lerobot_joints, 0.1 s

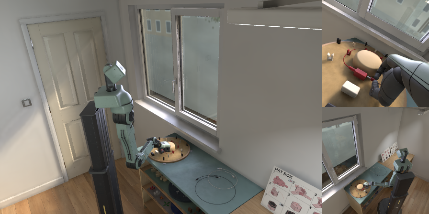R joints -71 2 89 -22 -51 45, 293 506 38, 0 20 -98, 80 59 12, 0, tips 23 44 128, 25 66 131, 8 54 76, -13 51 68. Torso joints 767. Base. Camera 434 -1442 1381, -7 91 -41, 100 5 -6
{"j1.pos": -71.2, "j2.pos": 2.0, "j3.pos": 89.1, "j4.pos": -21.8, "j5.pos": -51.0, "j6.pos": 44.8, "grip.pos": 0, "thumb_x.pos": 23.5, "thumb_y.pos": 44.2, "thumb_z.pos": 128.5, "index_x.pos": 24.8, "index_y.pos": 65.5, "index_z.pos": 131.1, "middle_x.pos": 7.8, "middle_y.pos": 54.4, "middle_z.pos": 76.1, "ring_x.pos": -13.5, "ring_y.pos": 51.4, "ring_z.pos": 67.9, "t1.pos": 766.6, "forward.pos": 0.0, "left.pos": 0.0, "turn_left.pos": 0.0}

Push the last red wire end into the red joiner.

{"j1.pos": -74.9, "j2.pos": 0.8, "j3.pos": 86.6, "j4.pos": -36.6, "j5.pos": -47.8, "j6.pos": 57.5, "grip.pos": 0, "thumb_x.pos": 23.5, "thumb_y.pos": 60.2, "thumb_z.pos": 118.5, "index_x.pos": 27.7, "index_y.pos": 51.6, "index_z.pos": 123.1, "middle_x.pos": 7.8, "middle_y.pos": 54.5, "middle_z.pos": 76.1, "ring_x.pos": -13.5, "ring_y.pos": 51.4, "ring_z.pos": 67.8, "t1.pos": 766.6, "forward.pos": 0.1, "left.pos": 0.0, "turn_left.pos": 0.0}
